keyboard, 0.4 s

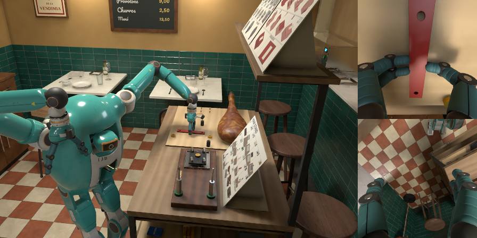R -388 573 872, 0 100 0, 57 0 82, 126, tips 0 -75 146, 12 74 147, -12 74 147. L 91 879 1677, 0 100 0, -18 0 -98, 25, tips 0 22 128, 12 -20 129, -12 -20 129. Base. Camera 1767, 1 42 91, 100 -1 0

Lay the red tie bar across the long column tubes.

L> d2 r37 s16 q1 x16 thumb 0 -1 -1 index 0 3 -1 middle 0 2 -1
